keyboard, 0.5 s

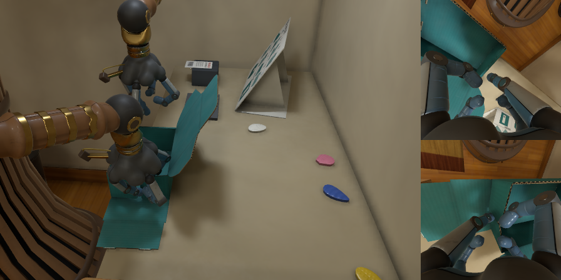R -162 646 781, 1 95 31, 71 -23 67, 15, tips 0 -1 179, 34 0 132, 0 34 132, -34 0 133. L -171 543 1028, 5 100 8, -99 4 15, 14, tips 0 0 179, 34 0 132, 0 -34 132, -34 0 133. Base. Camera 689, 2 53 85, 100 -3 0

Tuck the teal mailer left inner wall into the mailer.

R> z2 middle -1 1 0 L> a5 r16 w23 k3 e34 j4
